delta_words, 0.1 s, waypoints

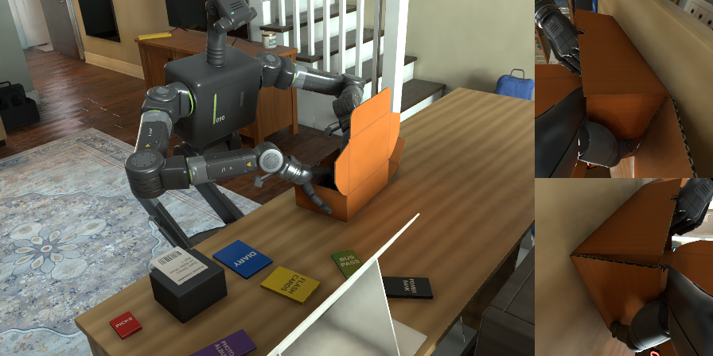R 129 698 1105, 54 69 -48, 61 6 79, 17, tips 15 30 124, 21 62 124, 4 60 124, -12 59 122, -28 61 110. L 254 701 1293, 57 70 -44, 60 1 80, 0, tips 14 -37 124, 24 -48 125, 7 -49 124, -10 -43 56, -22 -42 51. Base. Camera 728, -3 48 88, 100 6 0

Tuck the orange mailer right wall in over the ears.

R down 2 near 1 tipnear 1 tipright 2 close 14t500508498i500499500m500500500r500500500l500500500 L right 2 down 3 near 1 tipaway 0t505468485i495515493m497512492r500501500l500501500 B500501500
